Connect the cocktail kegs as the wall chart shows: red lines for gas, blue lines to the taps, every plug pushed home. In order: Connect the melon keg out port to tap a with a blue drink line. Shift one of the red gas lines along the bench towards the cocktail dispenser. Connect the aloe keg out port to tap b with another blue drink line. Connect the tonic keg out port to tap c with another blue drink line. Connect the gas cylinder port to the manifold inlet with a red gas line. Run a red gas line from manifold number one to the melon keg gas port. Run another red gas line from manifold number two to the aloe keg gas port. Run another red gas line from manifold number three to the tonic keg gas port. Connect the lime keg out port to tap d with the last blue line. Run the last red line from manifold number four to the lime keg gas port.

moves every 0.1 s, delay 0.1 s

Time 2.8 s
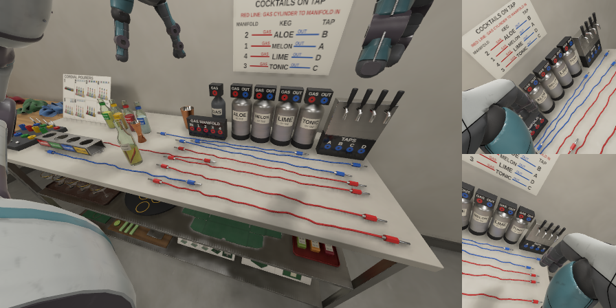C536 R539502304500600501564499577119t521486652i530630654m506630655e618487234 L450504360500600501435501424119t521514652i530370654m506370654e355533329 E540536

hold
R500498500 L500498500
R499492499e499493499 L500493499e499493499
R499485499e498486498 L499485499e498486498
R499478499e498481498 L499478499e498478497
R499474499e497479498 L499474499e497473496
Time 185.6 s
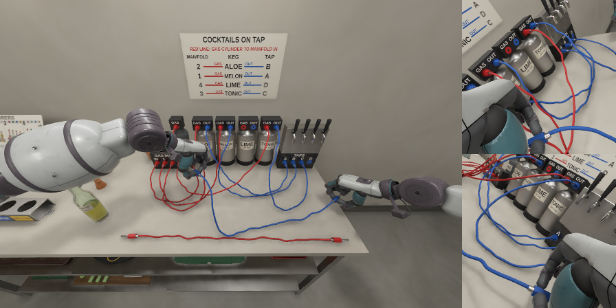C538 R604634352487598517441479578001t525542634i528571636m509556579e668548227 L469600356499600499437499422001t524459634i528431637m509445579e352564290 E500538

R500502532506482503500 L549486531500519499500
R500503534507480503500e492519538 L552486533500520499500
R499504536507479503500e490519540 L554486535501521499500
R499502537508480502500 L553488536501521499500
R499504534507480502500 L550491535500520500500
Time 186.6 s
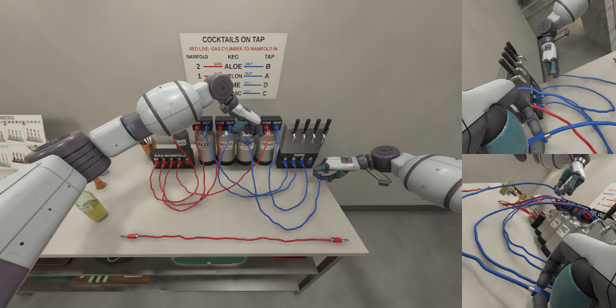C538 R602637384465591523410461519001t525542634i528570636m509556579e656568263 L516589389500600499402500479001t524459634i528431637m509445579e400562325 E500538

R499506524503489500500 L518502525500512500500
R499507522502491500500 L511504523500509500500
R499506520502495500500 L506505520501505500500
R500506515501498499500 L501506516501502500500
R500504510 L500504510
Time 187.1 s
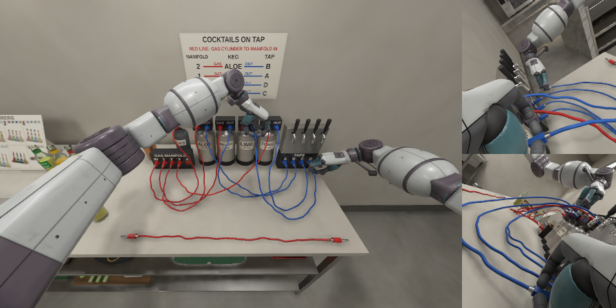C538 R602640396459589522409458500001t525542634i528570636m509556579e643576281 L524591402500600499400500499001t524459634i528431637m509445579e419561331 E500538

hold
L500500500
hold
R500500500
R500501501 L500499501
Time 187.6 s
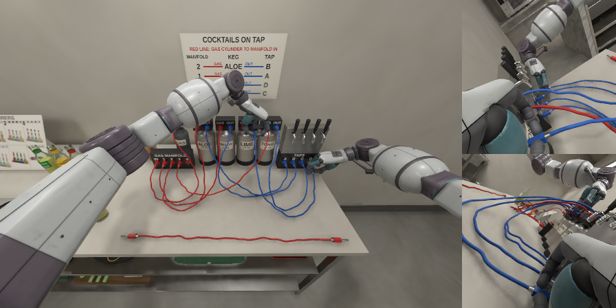C538 R602641398460589522409459500001t525542634i528570636m509556579e641577284 L524592404500600500400500499001t524459634i528431637m509445579e421561331 E500538

R500502505 L500496503501497500500
R500503507499500500500 L500493505501494500500e496493500
R499502506 L500495505e498494501
R500500505 L500498505e501497501
R500500506 L500501505e504500501
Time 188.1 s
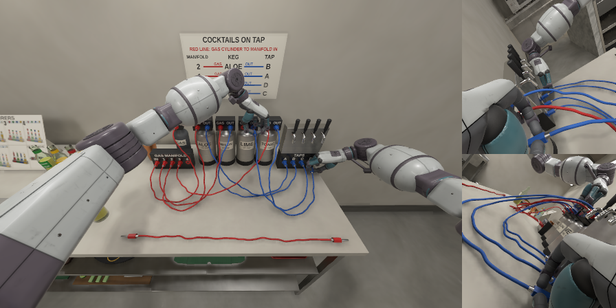C538 R602642400460589521409459500001t525542634i528570636m509556579e639578287 L524590406500600501400500494001t524459634i528431637m509445579e420559332 E500538

R500499507 L500498506e504498501
R500499506 L500499506503500500500e500498500
R500499504 L500500504505500500500
R502494503 L500497503506500499500
R503493501 L500497502506500500500
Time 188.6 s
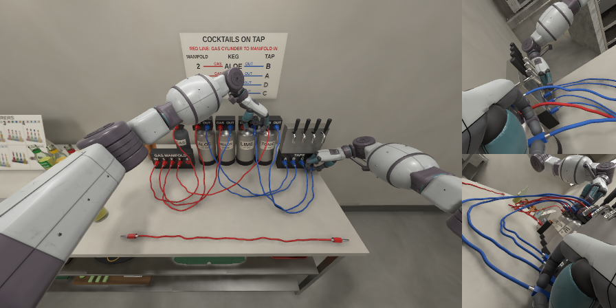C538 R602641403460589521409459500001t525542634i528570636m509556579e636577290 L525589409500600504400500494001t524459634i528431637m509445579e421559332 E500538

R504491502 L500496502507500500500
R504491504 L500495502507500500500
R503493506 L500496504506500500500
R501495506 L500497505506500500500
L500498504
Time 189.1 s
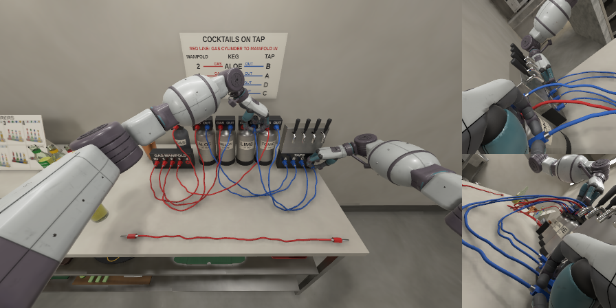C538 R603639404460589520409459500002t525541634i528570636m509556579e636576291 L524589410500599515400501494001t524460634i528431637m509445579e417559331 E500538

R501498503
hold
hold
R501497503508504500500 L500498502508501500500
R501497504516507500500 L500498503517501500500
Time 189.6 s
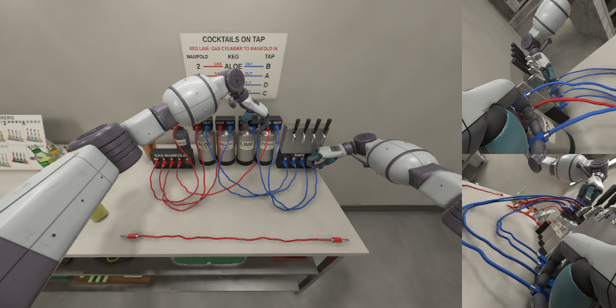C538 R603639405460589521409459500002t526541634i528570636m509556579e636577290 L525588411500598518400501494001t525460634i528431637m509445579e416559330 E500538

R502496502519509500500 L500498502521501500500
R502497504520509500500e519516464 L500498504521501500500e479503493
R501498505520508500500e514521466 L500499506521502500500e481502493
R502499506519508501500e509523469 L500499507521502501500
R502498508514506501500e504517482 L499501509519501501500
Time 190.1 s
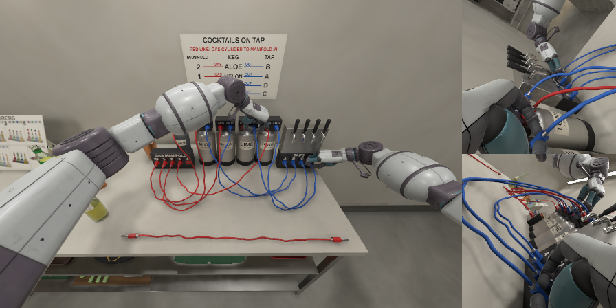C537 R603638408465579550408460500003t528540635i528570636m509556579e645583276 L525588414500588548400502496002t527461635i528431637m509445579e407562328 E500538

R502498511508503501500 L499500511516500500500
R502499514 L499500514510500499500
R501500515t497521488i503482489 L499501516
R501500514 L499501515
R502499512 L499501513
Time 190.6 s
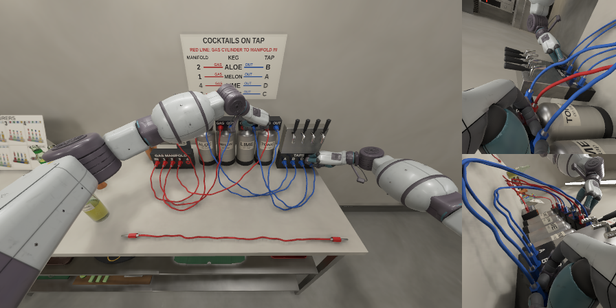C537 R603638411467572561409459499003t530540635i528570635m509556579e645588273 L525588417501576565400503498003t530461635i528431637m509445579e403564327 E500538

hold
hold
R501499506 L499501507
R501499502 L499501503
R501499499 L499501501
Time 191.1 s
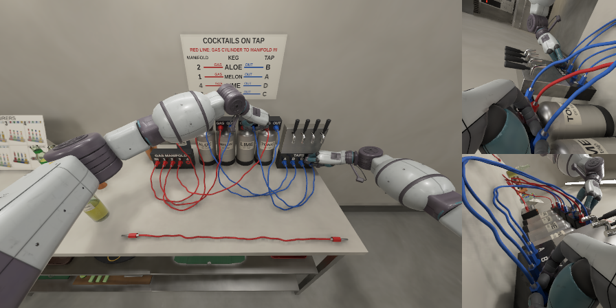C537 R603638412467572561409459499003t530540635i528570635m509556579e644588274 L525588418501575566400503498003t530462635i528431637m509445579e404564327 E500538

R501499498500501500500 L499500499
R501499498 L499500499
L499500499
hold
hold
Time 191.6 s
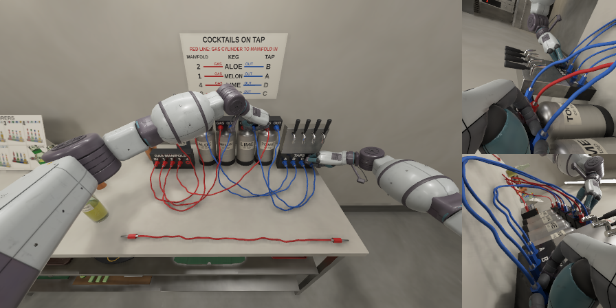C538 R603638410467572561409459500003t529540635i527571636m509556579e645588271 L525588416501576566400503498003t529461635i528431637m509445579e403564326 E500538

R503493494t499511495i502490495 L499494495t499488495i501511494
R505487489499501499500t501500500i500499500 L498489489500498500500t501500500i500501500
R507480482496503498500t501499500i500500499 L495483480500496499500t501501500i501500500
R506478475493506496500i500501499e523473476 L489483473498493498500i501499499
R503483472489509495500t498497500i499506500m500499505e525467474 L478491469496489496500t499503499i500496499m500501503
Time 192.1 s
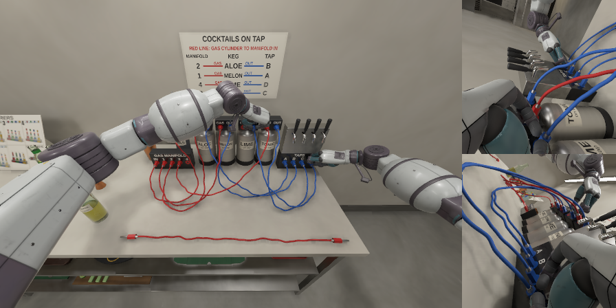C538 R605634406470574560408460502002t529541635i527570636m509556579e649584266 L524585412500576565400504495002t529461635i528431637m509445579e400563324 E500538

R499489471486511494500t497495499i499509500m500500507 L469501469495486495500t497504499i498492499m500501507
R496494470484512494500t497495499i499509500m500500507 L460512468494484495500t497506499i498490499m500500507e462511479
R495493469484513495500t498498499i499505500m500500507 L455513466493483494500t497504499m500500508
R495495466484514496500t498500499m500499506 L451515463493483494500t498501499m500500506
R495498465485514496500m500499505 L450519462493484494500t499498500m500500505
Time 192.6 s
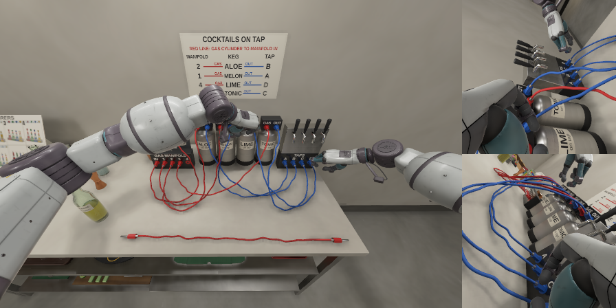C538 R605629391489589544408474529013t525535634i526580636m509555587e660567254 L507586395492582557405511470013t526467634i526421636m509446588e384568316 E500538

R495498466487514496500 L451519463494484495500t499497500
R495499467488514497500m500500502 L451520464493484495500e459509464
R494500467488514498500 L450520465493484495500e460506462
R495499466489513499500 L449520465494485495500e460505458
R495499466490513499500 L449522464494485495500e461503455
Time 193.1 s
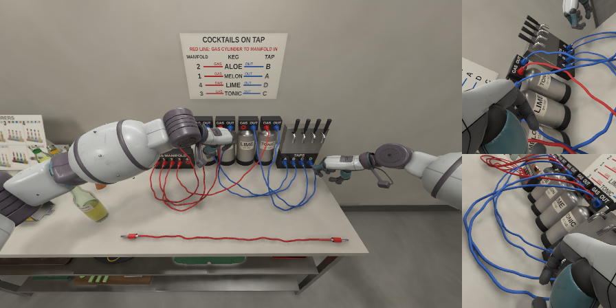C538 R603629372503597523418489556012t524535633i526580636m509554593e665557244 L481596376487589544419516443011t524464634i526419636m509446592e362574297 E500538

R495499465491514499500 L449521465494485495500
R495500466492514500500 L450521465493485495500
R496501466493514500500 L450522465493485496500
R496501466494515500500 L450521465494485496500
R496500466495515500500 L449522465494485495500
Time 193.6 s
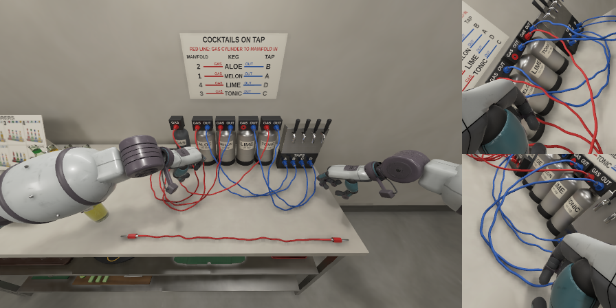C538 R601629353508599507435500576012t524535633i526580636m509554593e667551233 L454607357486594531439516423011t524464634i526419636m509446593e342574272 E500538

R496500465495515501500 L449521465493485495500e470474443
R496500465496516501500 L450521465493485495500
R496501466497516501500 L452521466494485495500
R496502467498516501500 L454521467494485495500
R497502470499515502500 L456518470494485495500
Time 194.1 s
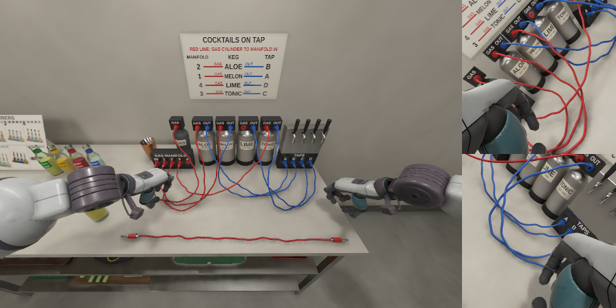C538 R599630335507600498459505591012t524535633i526580636m509554593e669544221 L429619338489598517463512408011t524464634i526419636m509446593e328561242 E500538

R497502472499515502500 L460517472494486495500
R498502475500514502500 L464517475494487495500
R498503477501513501500e499493484 L467516477495488496500
R498505480501513501500e499497487 L471516481495489496500
R498506484501512501500 L476516484496490497500
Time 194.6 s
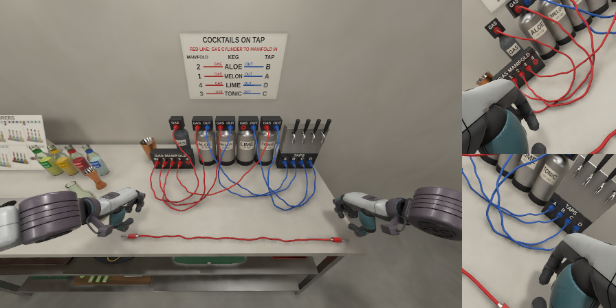C538 R598631321503600496484504599012t524535633i526580636m509554593e669538211 L409628323495600506488505401011t524464634i526419636m509446593e323544221 E500538

R499510488501510501500 L482517489496491497500
R500513492502508501500 L488517492497493498500
R499514496501505501500 L494516496498495499500
R500513498 L498513499
R500508500500501500500 L500508500
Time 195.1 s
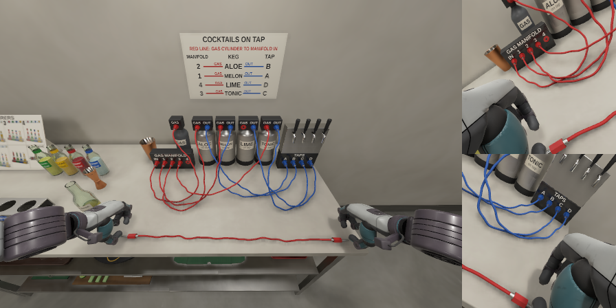C538 R597636315500600499501501600012t524535633i526580636m509554593e669537209 L400636317500600499502499400011t524464634i526419636m509446593e323539216 E500538

R500503500 L500503500500500500500
hold
hold
hold
R496506500t500499500i500502500 L505505500t500502500i499498500
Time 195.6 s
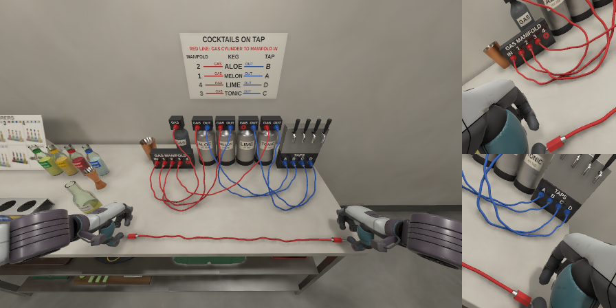C538 R597638314500600499502501600012t524535633i526580636m509554593e669538210 L400638317500600499503499400011t524464634i526419636m509446593e323540217 E500538

R492512501t500498500 L510511500
R492517501 L510517500499501500500
R494519501t500499500 L506518501
R497518500 L503517500
R498515499 L502514499
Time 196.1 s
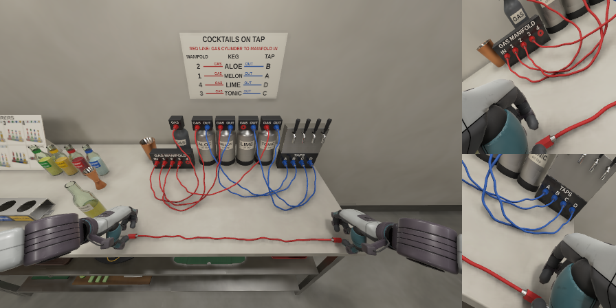C538 R594644315500600499502501600014t524534633i526582636m509555593e669541214 L404644317500600498502498400014t524466634i526418636m509446593e323545220 E500538

R500511499 L500510499
R500508500 L500508500
R500504500
hold
R500500500
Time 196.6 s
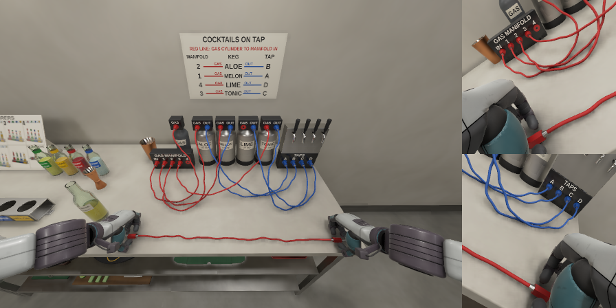C538 R594650315500600499502501600014t524534633i526582636m509555593e669544217 L404650317500600498502498400014t524466634i526418636m509446593e324548222 E500538

hold
Rt500502500i500498500 Lt500498500i500503500
Rt500505500i500495500 Lt500495500i501506500
Ri500495500
Ri501495500 Li501506500
Ri501495500 Li500506500
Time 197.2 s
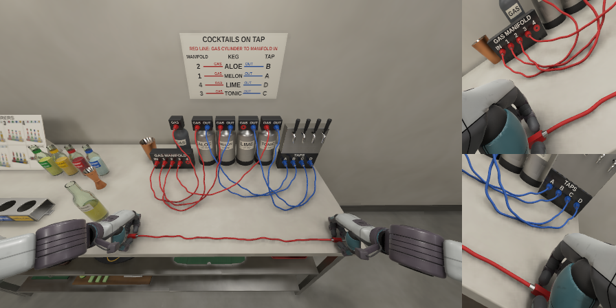C538 R594650315500600499502501600008t524538633i526578636m509554593e669544217 L404649317500600498502498400007t524462634i526423636m509446593e324548222 E500538

Rt500501500i501495500 Lt500499500i500506500
Rt500502500i500495500 Lt500497500i501506500
Rt500504500i500495500 Lt500496500i501506500
Rt500504500i500498500 Lt501497498i501504498
Rt501503499i501496498m500500499 Lm500500498
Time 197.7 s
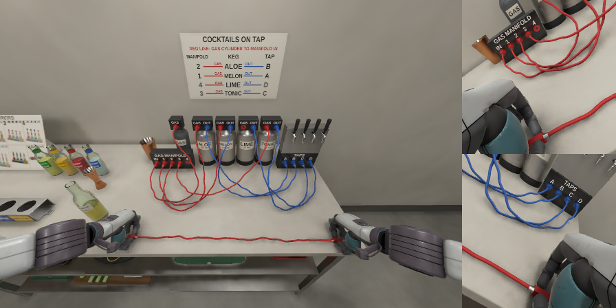C538 R594650315500600499501501600002t524540634i527571636m509555593e669544217 L404649317500600498502498400002t524460634i527430637m509446593e324548222 E500538

Rt501503498i501496497m500500498 Lm500500497
Rt500505497i501494497m500500496 Lt501494498i501505498
Rt500506497i501494497m500500496 Lm500500498
Rt501507497i501493497 Lt501493498i501506497m500500498
Rm500500498
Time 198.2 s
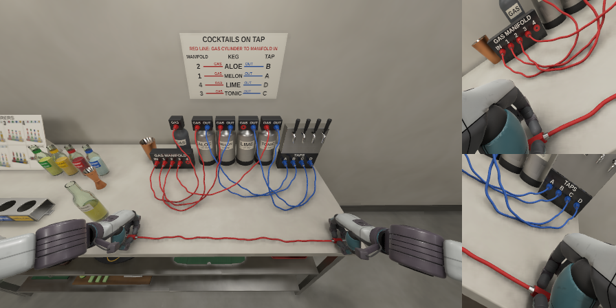C538 R594650315500600499502501600002t524541633i527571636m509555589e669544217 L404649317500600498502498400002t524460633i528430636m509445589e324548222 E500538

R499498500 L500499500t501492497i501507496m500500498
R496490502t501508496i501492496m500500498 L502494502
R492479505500499500500 L504487503t501491496i501508495m500500498
R487469508500497499500t501509496i502491495m500500498 L506480504500502500500
R483463510500495499500 L508476506500505500500t501490496i502509495
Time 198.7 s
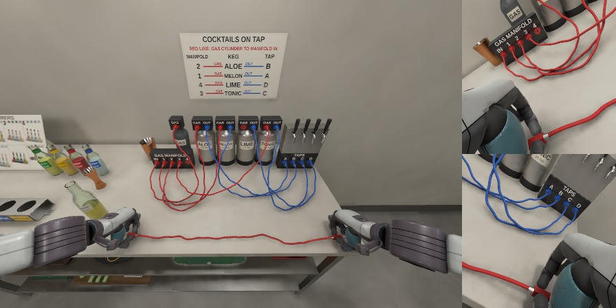C538 R592644316500600499501501600002t524541633i527570636m509555586e669543217 L405646318500600498502498400001t524460634i527430636m509445586e324548222 E500538

R476458517499490499500t502510496i502490495 L510474509499510501500
R469457524499485499500 L512473511498515502500t501489495i502510494m500500499
R462459532498480499500t502511495i502489494m500500499 L514474514498520503500
R458463537498477499500 L515476516498523503500t502488495i502511494m500500498
R455466540498476499500t502513494i502488493m500500498e490520559 L516478517498524503500
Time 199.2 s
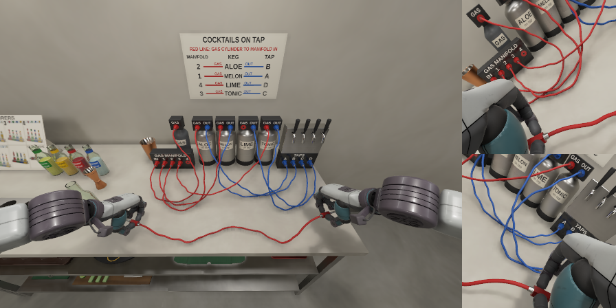C538 R576623327503600498476503597001t524541633i527570636m509555585e668547226 L411632323495600497477496403001t524460634i527430636m509445585e324547224 E500538

R454467540498477499500e485515565 L515479517498523503500t502487494i502512493
R453467540499477499500e480510568 L515480516498523503500
R453470540499477499500t502514494i503487493m500500499e476510568 L515480516497523503500t502486493i503514492m500500499e505512526
R453470540499478499500e470509568 L516479517498523503500
R453471541498478499500t502515493i502486492e466505567 L516478518498523503500
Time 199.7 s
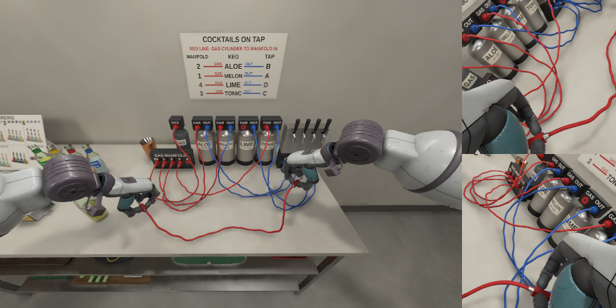C538 R552606348507600497438507578001t524541633i528570636m509555583e660555260 L419621331487599497439490421001t525459634i528430636m509445583e325554234 E500538

R453473542498477499500i501485491m500500499e462501566 L516481518497522503500t501485493i501515491m500500499
R454475543499477499500t503516492 L516481519498523503500t502484492m500499498
R455477544499478499500i504484490m500501499 L517482521498523503500
R458480544499478499500 L518483523498523504500t502483492i501516490
R463485544499478498500t503517491i504483489m500500499 L518487527498522504500
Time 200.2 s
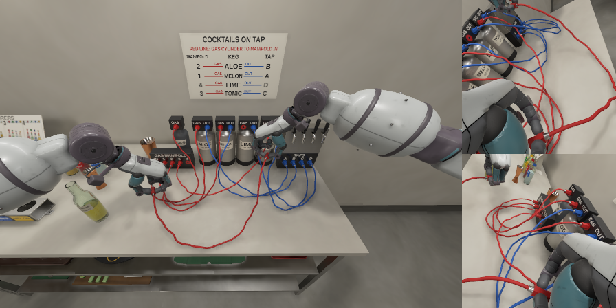C538 R528592370511599497412511546001t524541633i527570636m509555581e639556293 L427611341481598501413483453001t525459634i530431636m509444581e331561252 E500538

R468490543500479498500e451495544 L518492530498520503500t502482491i502517489m500500499
R473494541500481499500t503518491i504482489m500500499e453494538 L517503536498519503500
R477497537500483499500 L515513542498517503500t503481490i504518489m500500499
R483500530500487499500t503519490i504481488m500501499 L512525546498514502500
R488500524500490499500 L508533548499510502500t502480490i503519488m500500499
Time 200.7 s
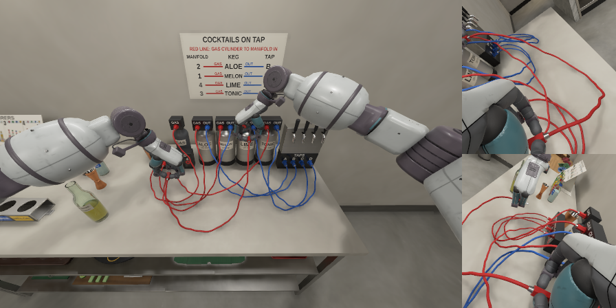C538 R513588391514599500402514513001t524541633i527570636m509555580e614554316 L435612360476597505404477486001t525459634i527431636m509444580e344569277 E500538

R494501518500493499500 L505537545500507502500
R496502513500495500500 L503535540501505501500e524513524
R498502510501496500500 L502531535501504501500e521510519
R498502508501497499500 L501528532e520509517
R499502508500498499500 L500525529501501501500
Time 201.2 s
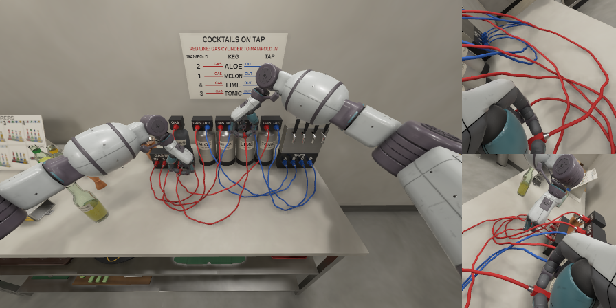C538 R510589399515599501401515502002t524541633i528570636m509556580e603554322 L437629382475597506403475498001t525459634i528431636m509444579e358578292 E500538

R499504508 L499522525501501501500t502479489i504520487m500500499
R500504508500499500500 L499518522
R500503507 L500514519
R500502505 L499510514501500500500
R500501504 L500506510
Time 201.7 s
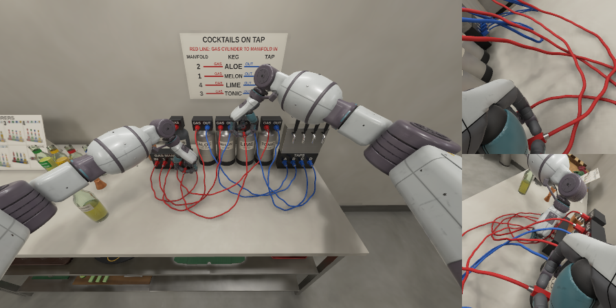C538 R510591404515599501401515500002t524541633i528570636m509556580e599554324 L438640395475597506403475499001t524459634i527431637m509445578e368582300 E500538

R500501503 L499503506
hold
hold
hold
R501498505500502500500 L500502505500500501500
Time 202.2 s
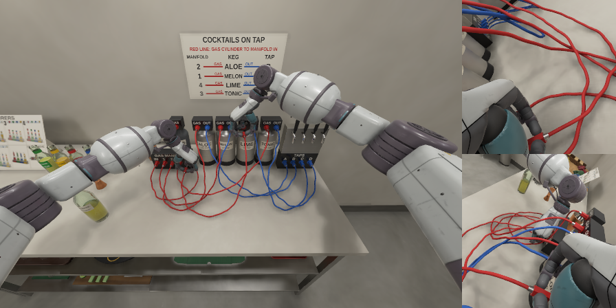C538 R510591404515599502401515500002t524541633i528570636m509556580e598555324 L437640396475597507403475499001t524459634i527431637m509445578e369583301 E500538

R501497509500503500500 L500504509500499501500
R501498510 L500503510
R501500509 L500501509
R500499507501500500500 L500499507
R499498505503500500500 L500498505
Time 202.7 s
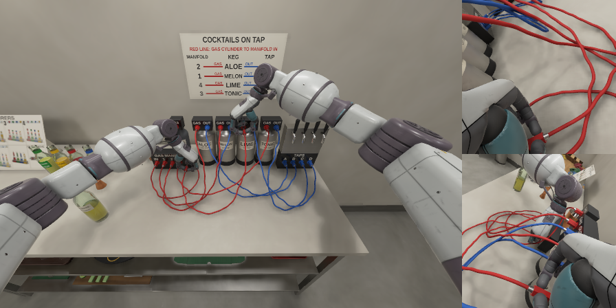C538 R511591408515599501401515502002t524541633i528570636m509556580e596554325 L437641400474596508403474498001t524459634i527431637m509445578e371583302 E500538

R499498503504500500500e505496498 L501496504
R500497502505499500500 L501495504
R500496503505499500500 L502493504
R500495504505499500500 L502492504
R499496505504499500500 L501493506
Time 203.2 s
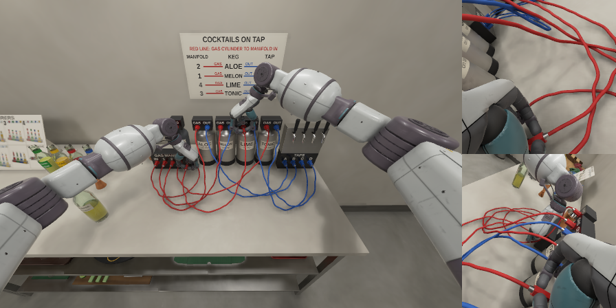C538 R510589410516598508401515502002t525541634i528570636m509556580e597553325 L438640401474596510403474496001t525459634i527431637m509445578e372582303 E500538

R499497505504500500500 L500495508
R500499504503500500500
hold
L500496506
R500499503
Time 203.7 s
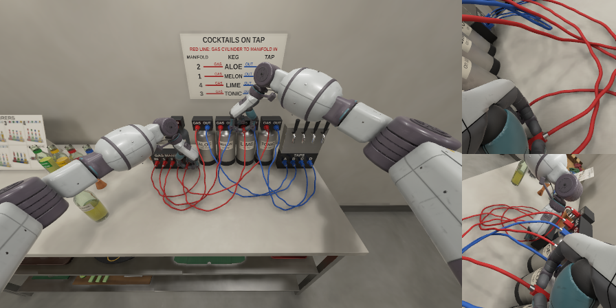C537 R510589411516598512401515503002t525541634i528570636m509556580e598553325 L438640403474596511404474496001t525459634i527431637m509445578e372582304 E500538

hold
L500496504
L500495501
L500494500
L501494501
L501494502
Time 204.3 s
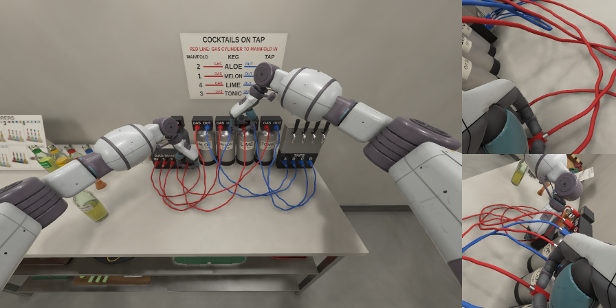C538 R510589411516598512401515502002t525541634i528570636m509556580e598553324 L438639402474596511404474496001t524459634i527431637m509445578e372582303 E500538

L501494504
L500495505e508493509
L500495506
L500494506
hold
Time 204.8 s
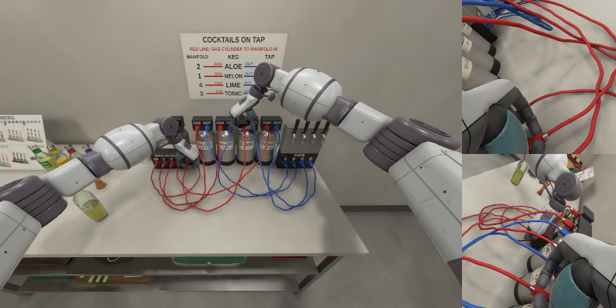C538 R510589412516598512401515503002t525541634i528570637m509556580e598552325 L438639403473596511404474496001t525459634i527431637m509445578e372581304 E500538

hold
hold
R500499502508498500500 L500494505503503498500
R500499503516497500500 L500493506510505498500
R500498502520496500500 L499494505514507499500
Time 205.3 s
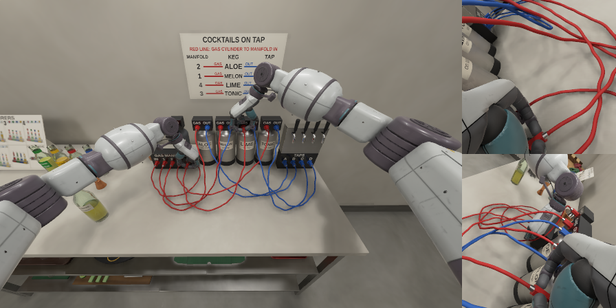C538 R510589412516597516401515502002t525541634i528570637m509556580e599553324 L438639403473595515404474496001t525459634i527431637m509445578e371581302 E500538

R501497502521496500500 L501495504517507500500
R501498504521496501500 L500495505519506499500
R501498506521496501500e522505487 L501495507519506499500
R501499507520496500500 L500495508520506499500
R501499509518497500500 L500495509519506500500
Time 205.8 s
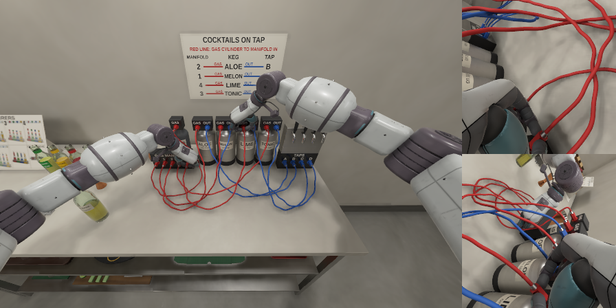C537 R510588415513586549401515501003t527540634i528571637m509556580e611556318 L438638406477587544403475499002t527460635i527430637m509445578e362584294 E500538

R501499511511498501500 L500495512513503500500
R501498512505499501500 L500495514t500476487i505522486
R502499512502500500500 L500495514
R502499511 L499495512
R502498510 L499495510e501495503
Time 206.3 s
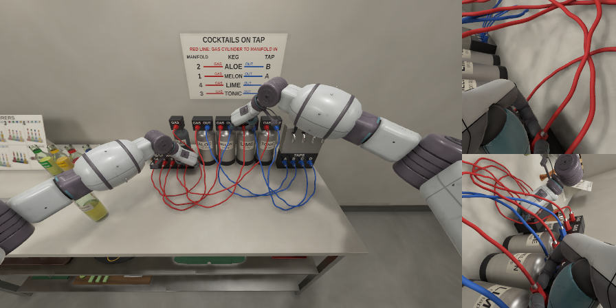C537 R510588417512577563401515500003t529540634i528570636m509556580e614558316 L438638409479578559403475499003t529461635i527430637m509445578e360586290 E500538

hold
hold
R502499509
hold
R502499505 L499495506
R502499502 L499496502
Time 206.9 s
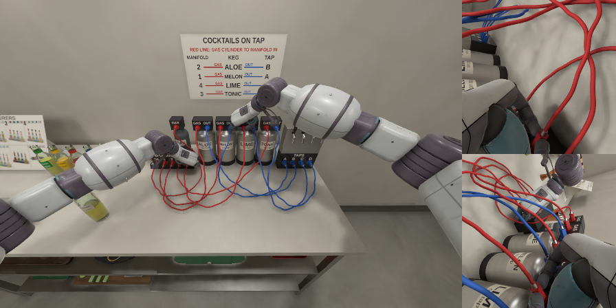C537 R510588418512577563401515500003t530540634i528570636m509556580e613559316 L438638410479578559403475499003t530461635i527430637m509445578e360586291 E500538

R502499499 L500496499
R502499497 L500496498
L500496498501500500500
L500496498
R501498498
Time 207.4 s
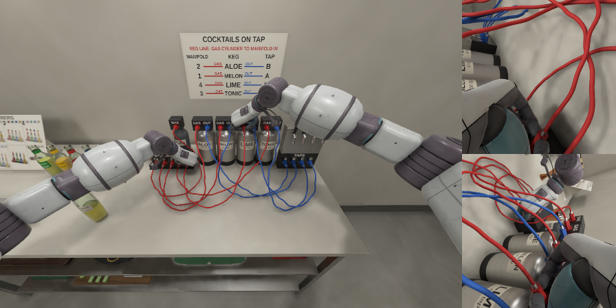C538 R510588416512577563401515500003t528540634i528571637m509556580e615559314 L438638408479577560403475499003t529460635i527430637m509445578e359586288 E500538

hold
Rt499516492i503485491m500500499 L501494497t499477488i505522486
R501495495t500506497i501495497 L502489493t498485491i503512491m500500503
R500492492t500499500i498500500m500500501 L503481487t497500497i500494497m500501507
R499490489i496501500m500500501 L505472478t497510496i498481498m500501513
